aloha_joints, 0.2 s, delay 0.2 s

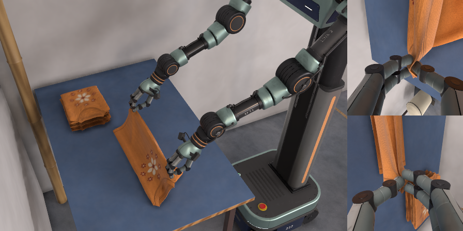R joints 30 -5 42 -8 -30 6, 705 -190 116, 67 1 -74, 74 0 67, 0, tips 0 -9 144, 12 2 146, -12 3 146. L joints 31 -4 40 -7 -30 6, 710 193 119, 66 -1 -75, -75 0 -66, 0, tips 0 18 143, 12 4 144, -12 3 145. Torso joints 931. Base. Camera 1057 979 1201, -30 -66 -68, -91 42 0
[0.550, -0.074, 0.702, -0.130, -0.530, 0.098, 0.00, 0.000, 0.018, 0.143, 0.012, 0.004, 0.144, -0.012, 0.003, 0.145, 0.520, -0.080, 0.732, -0.145, -0.519, 0.105, 0.00, 0.000, -0.009, 0.144, 0.012, 0.002, 0.146, -0.012, 0.003, 0.146, 0.931, 0.000, 0.000, 0.000]

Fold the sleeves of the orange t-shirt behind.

[0.510, -0.074, 0.713, -0.133, -0.529, 0.099, 0.00, 0.000, -0.006, 0.131, 0.012, 0.023, 0.133, -0.012, 0.022, 0.133, 0.473, -0.079, 0.756, -0.133, -0.519, 0.097, 0.00, 0.000, 0.017, 0.127, 0.012, -0.019, 0.133, -0.012, -0.020, 0.133, 0.931, 0.000, 0.000, 0.000]
